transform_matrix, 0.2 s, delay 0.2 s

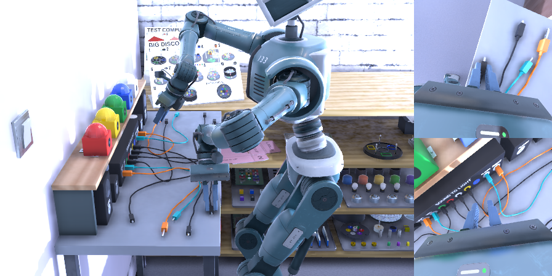R 463 -61 134, 47 -20 -86, -40 -92 -1, 21. L 283 337 15, -4 50 -86, 100 7 0, 12. Base. Camera 271 1647 780, 1 -92 -39, -100 -1 -1
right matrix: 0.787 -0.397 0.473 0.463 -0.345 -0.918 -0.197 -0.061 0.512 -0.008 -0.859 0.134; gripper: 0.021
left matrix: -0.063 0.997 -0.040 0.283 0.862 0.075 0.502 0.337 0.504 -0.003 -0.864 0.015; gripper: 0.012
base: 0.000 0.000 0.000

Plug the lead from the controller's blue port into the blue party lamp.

right matrix: 0.640 -0.666 0.382 0.412 -0.576 -0.746 -0.334 -0.142 0.508 -0.006 -0.861 0.153
left matrix: -0.063 0.997 -0.037 0.284 0.864 0.073 0.499 0.337 0.500 -0.001 -0.866 0.013; gripper: 0.000
